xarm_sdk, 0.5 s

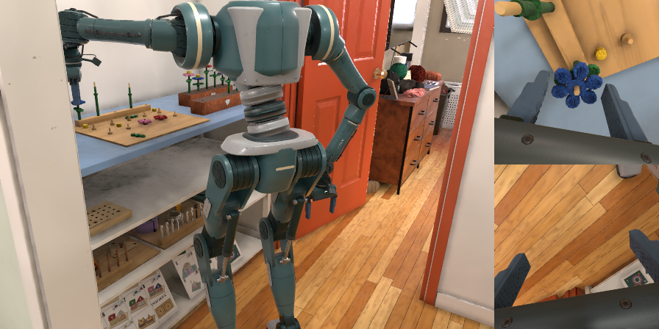R 106 -340 502, 0 0 -100, -1 100 0, 110. L 487 501 966, 0 0 -100, -99 14 0, 58. Base. Camera -1102 604 1283, 84 -42 -36, -44 -90 1
right.set_servo_cartesian([106.5, -339.9, 501.8, -179.9, 0.3, -179.5])
right.set_gripper_position(850)
left.set_servo_cartesian([487.1, 500.9, 965.8, 179.8, 0.1, -98.0])
left.set_gripper_position(450)
base.move(0.0, 0.0, 0.0)

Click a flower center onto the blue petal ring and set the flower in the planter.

right.set_servo_cartesian([106.5, -340.0, 501.8, -179.8, 0.3, -179.5])
left.set_servo_cartesian([478.3, 484.1, 988.2, 180.2, 0.1, -97.0])
left.set_gripper_position(218)
base.move(0.1, -0.1, 0.0)
